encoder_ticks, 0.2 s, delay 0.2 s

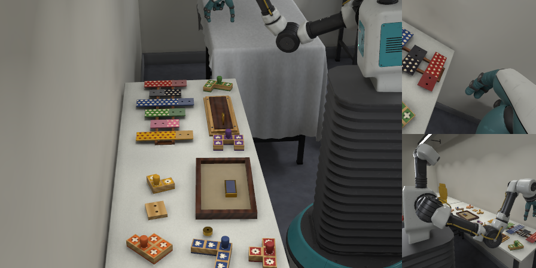R joints 59 20 99 21 -114 6, 584 -338 274, 1 3 -100, 100 -4 1, 80, tips 15 -1 124, 23 91 125, 6 95 125, -10 40 66, -22 39 60. Torso joints 270. Base. Camera 554 1817 1034, 4 -85 -52, -100 -5 -1
2718,2279,3171,2291,752,2119,80,15,-1,124,23,91,125,6,95,125,-10,40,66,-22,39,60,270,0,0,2048

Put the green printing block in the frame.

2629,2287,3233,2307,803,2238,44,15,19,124,23,74,125,6,76,125,-10,40,66,-21,39,60,270,0,0,2048
